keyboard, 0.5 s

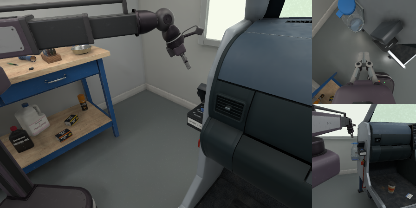R 115 256 668, 47 88 2, 2 1 -100, 0. Camera 1270, -3 54 84, 100 5 0

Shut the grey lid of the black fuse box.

> f49
